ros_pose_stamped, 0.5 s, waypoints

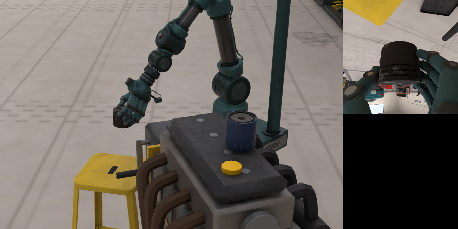R 494 -131 964, 62 -17 -76, 26 97 0, 67, tips 0 -45 144, 35 34 146, 12 40 147, -12 39 147, -35 30 146. Camera 1616 1356 1803, -62 -67 -41, -73 68 0
pose: {position: {x: 0.4940, y: -0.1309, z: 0.9642}, orientation: {x: 0.124, y: 0.931, z: -0.045, w: 0.341}}
gripper: {position: 0.0667}
thumb: {thumb_x: 0.0000, thumb_y: -0.0455, thumb_z: 0.1443}
index: {index_x: 0.0345, index_y: 0.0340, index_z: 0.1462}
middle: {middle_x: 0.0115, middle_y: 0.0401, middle_z: 0.1469}
ring: {ring_x: -0.0115, ring_y: 0.0388, ring_z: 0.1469}
little: {little_x: -0.0345, little_y: 0.0304, little_z: 0.1460}

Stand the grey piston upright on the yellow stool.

pose: {position: {x: 0.4794, y: -0.1974, z: 0.7655}, orientation: {x: 0.187, y: 0.920, z: -0.068, w: 0.338}}
gripper: {position: 0.0517}
thumb: {thumb_x: 0.0000, thumb_y: -0.0325, thumb_z: 0.1433}
index: {index_x: 0.0345, index_y: 0.0304, index_z: 0.1464}
middle: {middle_x: 0.0115, middle_y: 0.0302, middle_z: 0.1459}
ring: {ring_x: -0.0115, ring_y: 0.0299, ring_z: 0.1459}
little: {little_x: -0.0345, little_y: 0.0300, little_z: 0.1458}
